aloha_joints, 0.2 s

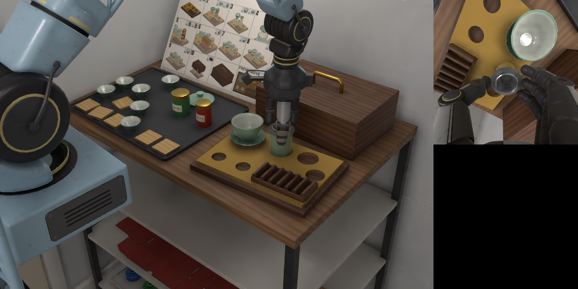R joints 2 44 2 107 3 28 -44, 706 13 103, 2 5 -100, 75 66 5, 64, tips 0 -43 176, 30 38 178, 0 44 178, -30 38 177. Torso joints 633. Base. Camera -198 -745 838, 56 62 -56, 73 -68 -3
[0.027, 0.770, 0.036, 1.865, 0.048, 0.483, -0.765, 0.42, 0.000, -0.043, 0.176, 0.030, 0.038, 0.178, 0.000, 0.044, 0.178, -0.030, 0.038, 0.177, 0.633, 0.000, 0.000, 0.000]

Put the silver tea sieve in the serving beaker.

[0.027, 0.770, 0.036, 1.865, 0.048, 0.483, -0.766, 0.43, 0.000, -0.044, 0.176, 0.030, 0.038, 0.178, 0.000, 0.045, 0.178, -0.030, 0.038, 0.177, 0.633, 0.000, 0.000, 0.000]
